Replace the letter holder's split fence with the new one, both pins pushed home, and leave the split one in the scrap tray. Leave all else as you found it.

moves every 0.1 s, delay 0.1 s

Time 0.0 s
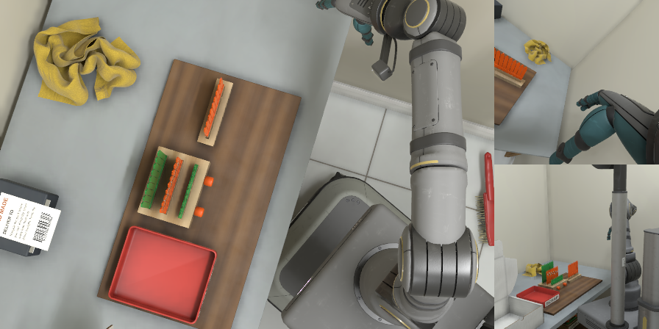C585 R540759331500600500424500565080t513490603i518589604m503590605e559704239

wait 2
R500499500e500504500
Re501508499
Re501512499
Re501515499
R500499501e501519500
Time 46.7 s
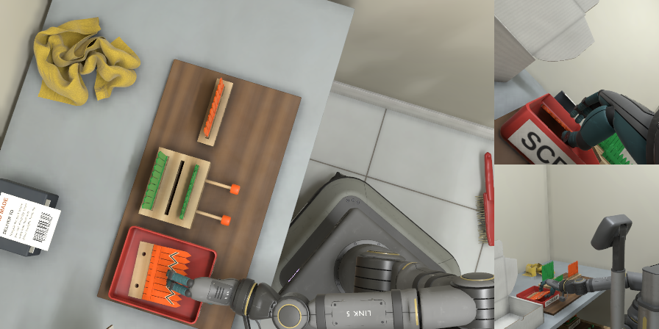C585 R471802223436574520429433522025t513519604i518557605m503557605e599779219

R506462505t500502500e505502520
R505458513499500498500i500499500m500499500
R506465527498500494500i499500500
R508475540497500490500t500506499i500497499m500498499
R510486552496500487500t500502500i500499500m500499500
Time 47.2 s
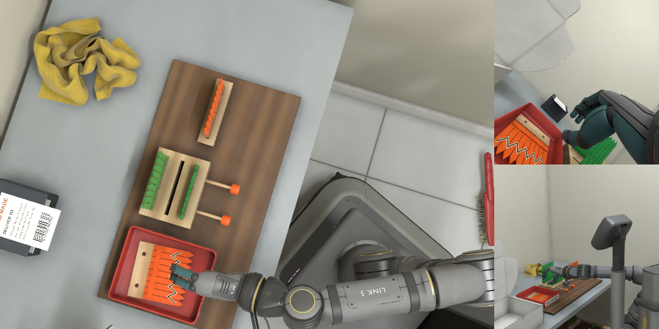C585 R474786232441578518425438524021t513522604i517556605m503556605e599779230

R511493557496500486500t500503500i500498500m500499500
R512496560496500486500t500499501i500501501e493504530
R512496560496500486500t500500501e490503528
R512496561496500486500t500507498i500496499m500498499e486501525
R511496561496500486500t500501500i500499500m500500501e482499521
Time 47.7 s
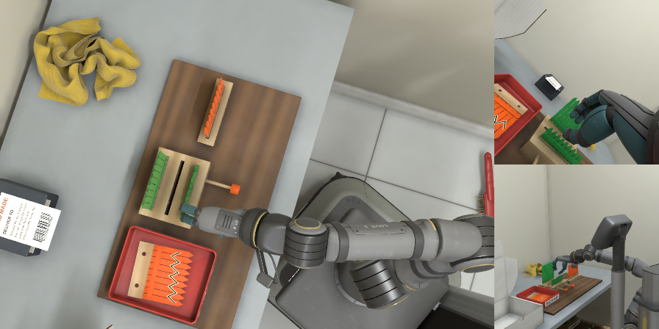C585 R480784258460591512413458527018t513524604i518555605m503555605e595781244

R511497561496500486500t500505499i500496499m500499500e478498518
R510497561496500486500t500498501i500500501m500500501e475497516
R509499560497501490500t500502500i500498500m500499500e477499516
R508501560t501509498i500494499m500496499
R507503561t500498501i500501500m500499500
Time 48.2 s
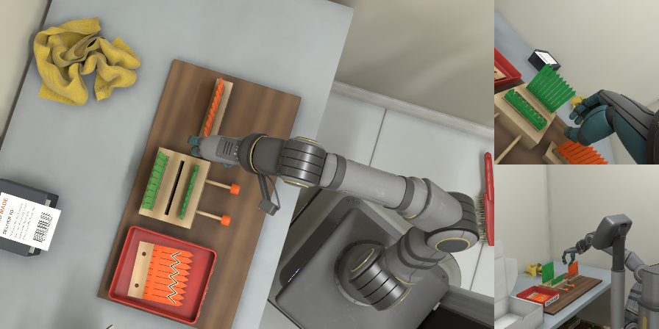C585 R485783286476597506408476529011t513529604i518552605m503553605e585781252

R506504558
R504504542i500504501
R502502523m500501500
R501500509
R500500504
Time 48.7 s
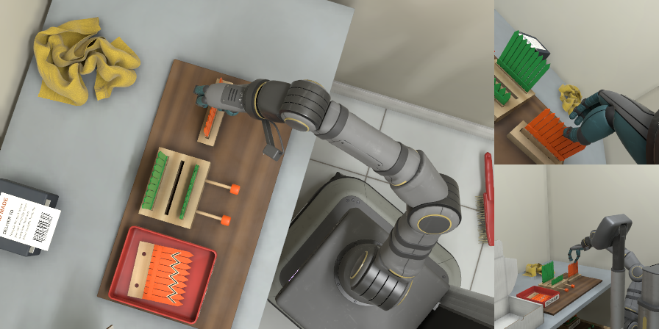C585 R486784302476597507408475529015t513525605i518554605m503553605e580783258

hold
hold
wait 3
R499505500500499499500
R499511499
R499515499
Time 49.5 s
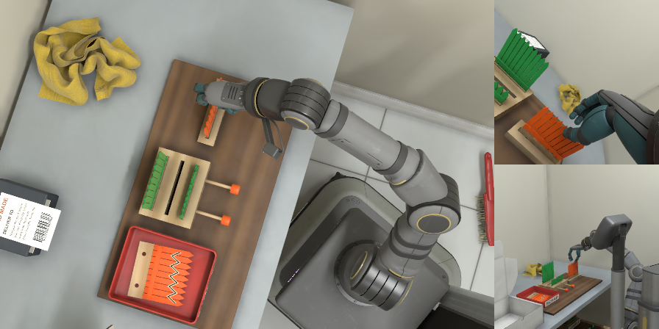C585 R486785303477597507407476529016t513525605i518554605m503553605e581783259

R499515500
R499510500
hold
hold
Rt500504500i500497500m500498500
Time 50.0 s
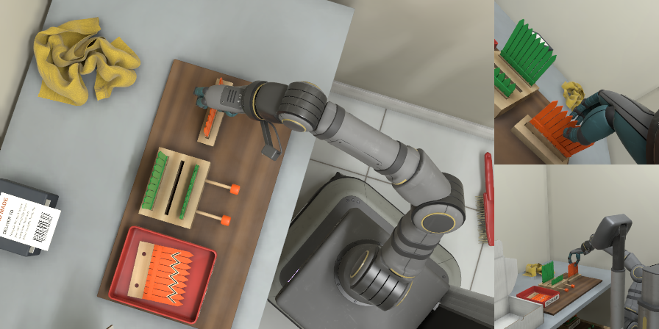C585 R486790302477597507407476529016t513525605i518554605m503553605e583784259

Rt500507500i500495500m500495500
Ri500495500
Rt500506500i500494500m500495500
Rt500506500i500494500m500495500
Rt500506500i500494500m500495500
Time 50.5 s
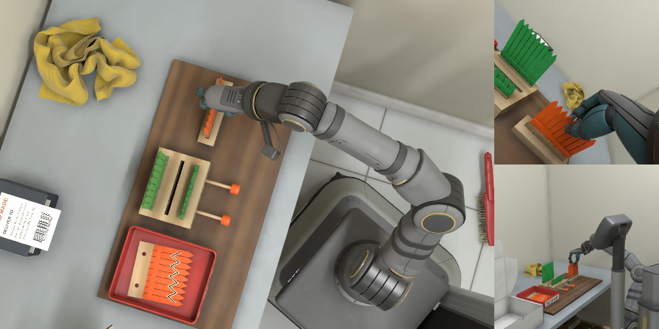C585 R486790302477597507407476529002t513533605i518547606m503547605e583784259

Rt500502500i500495500m500495500
Rt501510496i499493497m500498498
Rt503526487i498484491m501493495
Rt506538475i498476485m501489492
Rt506540472i497475483m501488493
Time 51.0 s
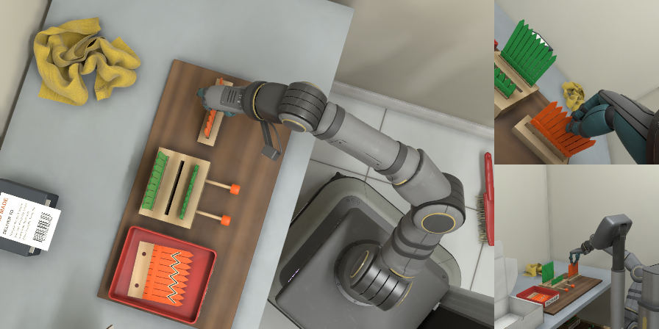C585 R486790302477597507407476529000t513535604i520544606m504546605e583784259

Rt506538474m500487493
R500498500i497473483m500486492
R500490500
R498480499501499501500
R490475493502499506500
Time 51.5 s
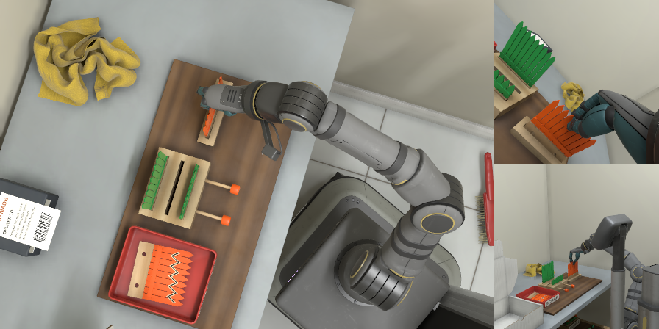C585 R485787302477597507407476528000t512537604i518545605m502546605e581783259

R482475487504499511500
R483482487503500510500
R489490492502500507500
R495496497
R497498499
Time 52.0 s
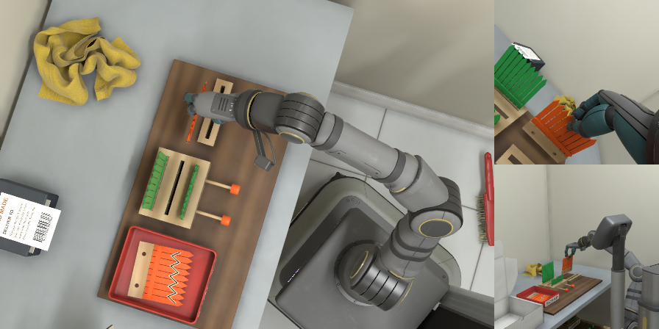C585 R479779298465593510411464527000t513537604i518545605m502546605e581782257

R499499500500500501500
hold
hold
hold
R497500483503500502500e510499494
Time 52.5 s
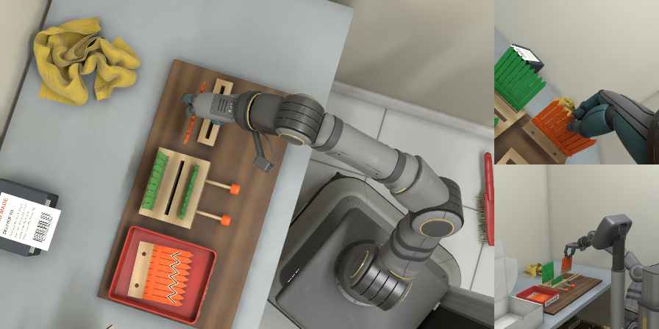C585 R479779298464593510411463527000t513537604i518545605m502546605e581782257

R494501465505500504500
R493501451507501506500
R492501449507501506500t506536476i498472483m502485492
R492502449507500506500
R492502451506500505500
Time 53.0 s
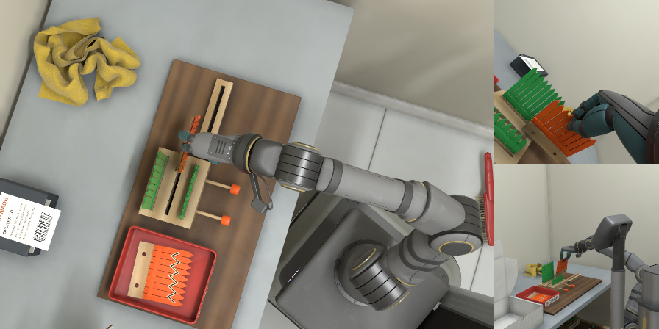C585 R476780278457588520415453523000t513536604i518545606m503546605e590780247

R492503457505500504500
R492504464503500503500e504497485
R494503476502500502500e502499491
R497502486
hold
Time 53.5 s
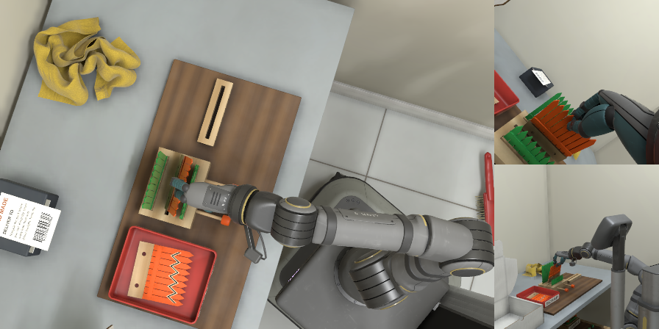C585 R474781264453585525417448521000t513536604i518545606m504546605e592778240

R499500498
hold
hold
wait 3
R500501501
R500502502501500500500
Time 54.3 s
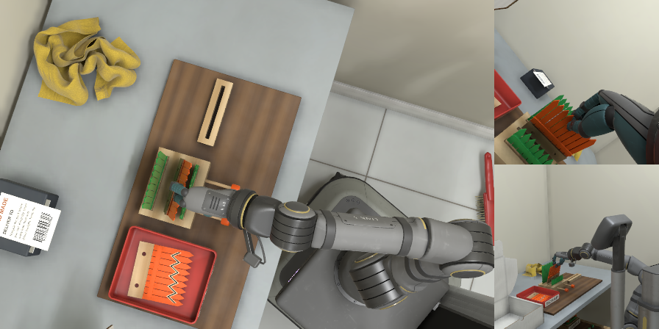C585 R473781263453585525417448521000t513536604i518545606m504546605e592778240

R501503501
R503503500
R504503499
R503502499500500499500
R501502499499500497500
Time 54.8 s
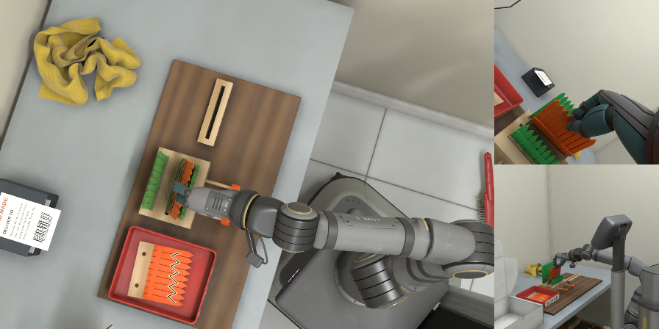C585 R475782263453585526417448521000t513536604i518545606m504546605e594779239

R497501500498500495500
R494500500498500494500
R493499501498500494500
R493499501498500494500
R492499501498500493500
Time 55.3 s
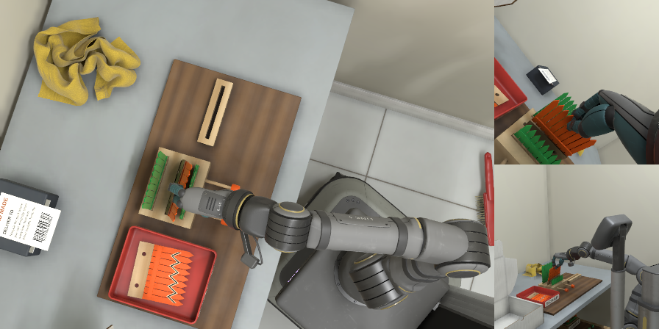C585 R473783262461589523413456522000t513536604i517545606m504546605e589777240

R492499500498500493500
R492499501498500493500
R493499501498500494500
R493501502497500494500
R494502504496500495500
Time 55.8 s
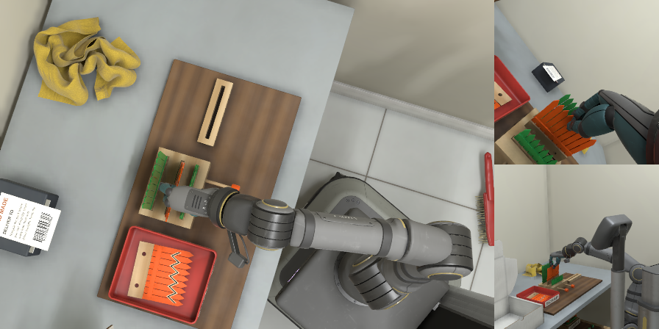C585 R470783262471593520409466523000t513536604i517545606m504546605e581775238

R495502505495500496500
R496503505495500496500
R495503505495500496500
R495503506495500496500
R496503505496499498500
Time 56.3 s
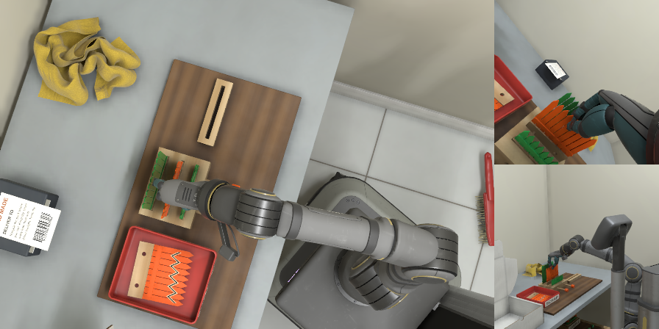C585 R467784264477597513407475525000t513536604i517545606m504546605e575773237

R499504504498499500500
R500506503499500502500
R501506503499500503500
R500506503499500503500t507535477i498472482m501485491e508502508
R501506503499500503500
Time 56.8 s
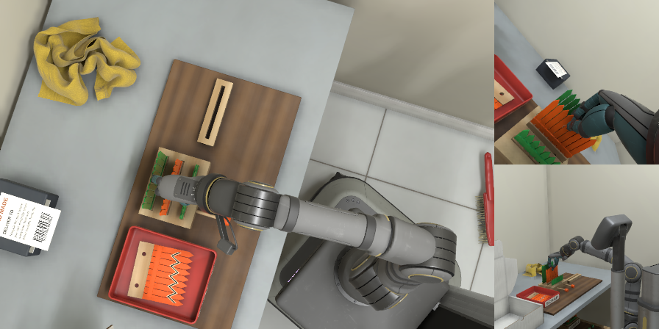C585 R467787265475596510407473525000t513536604i517545606m504546605e576774239

R500506503499500503500
R501506502
R500504502500500502500
hold
hold
